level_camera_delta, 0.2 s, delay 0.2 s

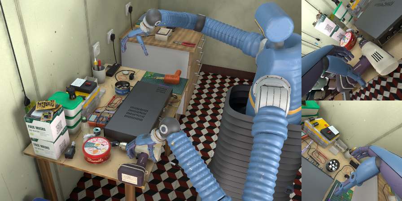R -68 777 1541, 0 100 0, -95 0 31, 116, tips 15 -27 139, 23 111 142, 6 111 142, -11 111 137. L -4 999 946, -5 100 -4, 95 4 -31, 86, tips 15 9 141, 23 -92 142, 6 -92 142, -10 -93 137. Camera 1071, 2 59 81, 100 -3 0

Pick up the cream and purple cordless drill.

R500500500500500500500 L499549500500500500493t500496500i500504500m500504500r500505500
